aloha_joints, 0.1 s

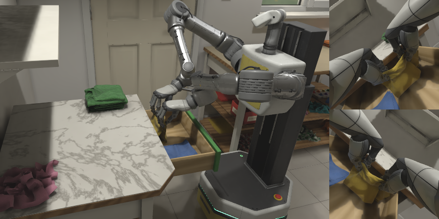R joints 117 41 -113 123 -146 62 -60, 594 -23 783, 36 9 -93, 90 23 38, 0, tips 17 40 136, 27 54 136, 6 55 136, -11 51 132. L joints 100 54 -95 126 -146 67 -78, 593 66 782, 36 -9 -93, -90 21 -37, 0, tips 17 -40 135, 26 -55 136, 6 -56 137, -12 -52 132. Torso joints 477. Base. Camera 963 1097 1457, -30 -82 -49, -95 31 5
[1.746, 0.946, -1.652, 2.206, -2.556, 1.176, -1.367, 0.00, 0.017, -0.040, 0.135, 0.026, -0.055, 0.136, 0.006, -0.056, 0.137, -0.012, -0.052, 0.132, 2.049, 0.715, -1.964, 2.144, -2.545, 1.078, -1.040, 0.00, 0.017, 0.040, 0.136, 0.027, 0.054, 0.136, 0.006, 0.055, 0.136, -0.011, 0.051, 0.132, 0.477, 0.000, 0.000, 0.000]

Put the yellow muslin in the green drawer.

[1.738, 0.936, -1.660, 2.202, -2.517, 1.167, -1.376, 0.00, 0.019, -0.061, 0.128, 0.022, -0.042, 0.131, 0.006, -0.049, 0.133, -0.012, -0.052, 0.132, 2.043, 0.707, -1.973, 2.142, -2.506, 1.051, -1.059, 0.00, 0.019, 0.063, 0.127, 0.022, 0.043, 0.131, 0.006, 0.047, 0.132, -0.011, 0.052, 0.132, 0.477, 0.000, 0.000, 0.000]
